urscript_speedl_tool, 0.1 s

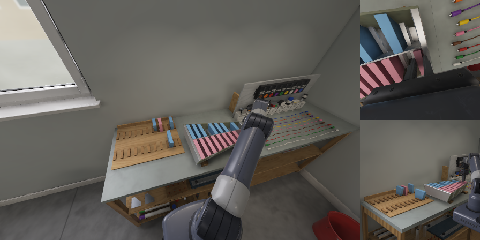R 492 632 620, 0 100 1, 96 0 27, 18. Base. Camera 760, 0 65 76, 100 0 0

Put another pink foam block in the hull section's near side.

speedl(in_tool([0.000, 0.000, 0.000, 0.00, 0.00, 0.00]), a=5)
rq_move(183)
set_base([0.000, 0.000, 0.00])
